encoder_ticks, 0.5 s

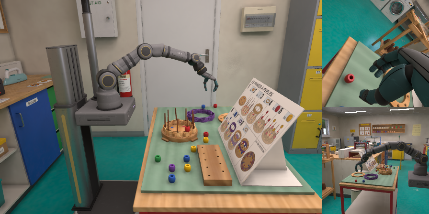R joints -27 52 -9 56 -21 44 49, 658 186 134, 0 0 -100, 97 -25 0, 35, tips 13 16 104, 20 63 105, 5 63 105. Torso joints 530. Base. Camera 438 -1157 495, -7 94 -33, 100 6 -3
1745,2640,1945,2690,1811,2544,2602,35,13,16,104,20,63,105,5,63,105,530,0,0,2048

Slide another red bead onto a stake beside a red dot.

1853,2797,2051,2555,1843,2449,2373,36,13,16,104,20,63,105,5,63,105,530,0,0,2048
